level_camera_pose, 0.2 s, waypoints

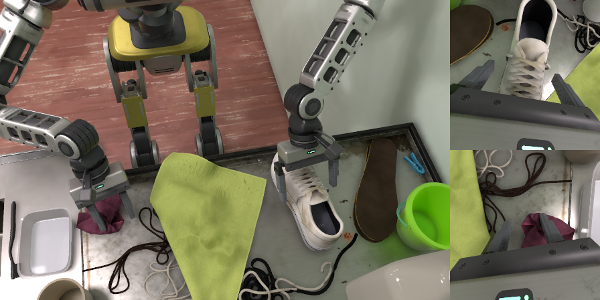R -208 828 247, 23 84 -49, -90 0 -43, 55. L 215 791 310, 18 82 -55, -95 0 -31, 110. Camera 1741, 3 89 45, 100 -4 0
R448707312523584451410500457055 L554698328518582445405500469110

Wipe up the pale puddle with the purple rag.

R447701313524584451410500457055 L553692329518582445405500469110
